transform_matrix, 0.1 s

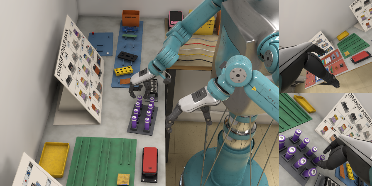R 463 -33 896, 0 0 -100, 98 -20 0, 17, tips 15 24 124, 15 69 125, 6 43 74. L 393 409 1179, 0 0 -100, -100 0 0, 96, tips 15 12 123, 21 -106 124, 4 -106 125. Base. Camera 664 1145 1997, -12 -73 -67, -99 16 1
right matrix: 0.198 0.980 0.001 0.463 0.980 -0.198 -0.002 -0.033 -0.002 0.001 -1.000 0.896; gripper: 0.017; thumb: 0.015 0.024 0.124; index: 0.015 0.069 0.125; middle: 0.006 0.043 0.074
left matrix: 0.000 -1.000 0.002 0.393 -1.000 0.000 0.001 0.409 -0.001 -0.002 -1.000 1.179; gripper: 0.096; thumb: 0.015 0.012 0.123; index: 0.021 -0.106 0.124; middle: 0.004 -0.106 0.125
base: 0.000 0.000 0.000

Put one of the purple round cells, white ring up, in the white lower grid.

right matrix: 0.197 0.980 0.001 0.463 0.980 -0.197 -0.001 -0.033 -0.001 0.001 -1.000 0.892; gripper: 0.010; thumb: 0.015 0.029 0.124; index: 0.015 0.066 0.125
left matrix: 0.000 -1.000 0.000 0.393 -1.000 0.000 0.001 0.409 -0.001 0.000 -1.000 1.179
